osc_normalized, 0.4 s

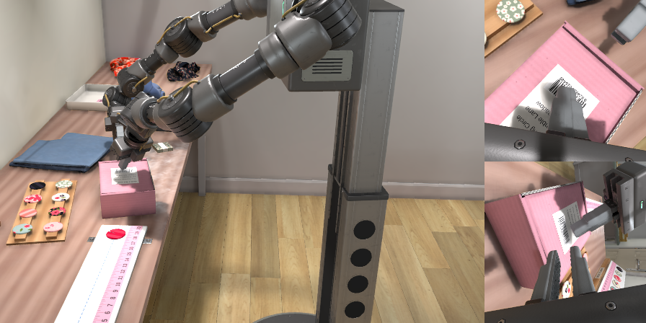R 563 -260 120, -11 90 -42, -5 42 91, 14. L 551 -158 99, 34 -46 -82, -80 -60 1, 0. Base. Camera 395 1449 809, -11 -91 -40, -99 12 2

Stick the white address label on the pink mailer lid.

[0.000, 0.000, 0.000, 0.000, 0.000, 0.000, 0.74, 0.002, -0.038, -0.080, 0.000, 0.000, 0.000, 1.00, 0.000, 0.000, 0.000]
